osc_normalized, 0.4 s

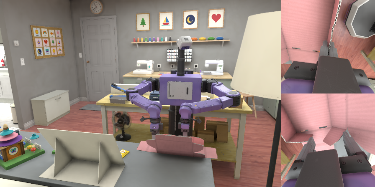R 602 -105 859, 2 4 -100, 100 1 2, 80. L 479 67 824, 0 0 -100, -100 -1 0, 7. Base. Camera 1760 115 1465, -94 -25 -25, -26 97 -2

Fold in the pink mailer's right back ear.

[-0.131, 0.003, -0.004, -0.020, 0.001, 0.001, -0.71, 0.000, 0.000, 0.000, 0.000, 0.000, 0.000, 1.00, 0.000, 0.000, 0.000]
